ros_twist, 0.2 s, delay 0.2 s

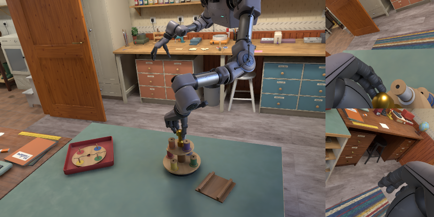R 350 -360 276, 0 0 -100, 100 0 0, 96, tips 15 -12 123, 26 105 124, 5 106 125, -16 106 122, -40 102 103. L 468 489 184, -1 1 -100, -27 96 1, 35, tips 15 -22 124, 23 -73 125, 5 -71 125, -12 -42 57, -28 -40 52. Base. Camera 692 1377 763, -16 -88 -45, -97 22 -9

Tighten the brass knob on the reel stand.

right_twist: {linear: {x: 0.000, y: 0.000, z: 0.000}, angular: {x: 0.00, y: 0.00, z: 0.00}}
right_gripper: {position: 0.096}
right_thumb: {thumb_x: 0.000, thumb_y: 0.000, thumb_z: 0.000}
right_index: {index_x: 0.000, index_y: 0.000, index_z: 0.000}
right_middle: {middle_x: 0.000, middle_y: 0.000, middle_z: 0.000}
right_ring: {ring_x: 0.000, ring_y: 0.000, ring_z: 0.000}
right_little: {little_x: 0.000, little_y: 0.000, little_z: 0.000}
left_twist: {linear: {x: -0.002, y: -0.001, z: -0.003}, angular: {x: 0.00, y: 0.01, z: 1.95}}
left_gripper: {position: 0.038}
left_thumb: {thumb_x: 0.000, thumb_y: 0.000, thumb_z: 0.000}
left_index: {index_x: 0.000, index_y: 0.000, index_z: 0.000}
left_middle: {middle_x: 0.000, middle_y: 0.000, middle_z: 0.000}
left_ring: {ring_x: 0.001, ring_y: 0.001, ring_z: 0.007}
left_little: {little_x: 0.001, little_y: 0.002, little_z: 0.008}
cmd_vel: {linear: {x: 0.000, y: 0.000}, angular: {z: 0.00}}
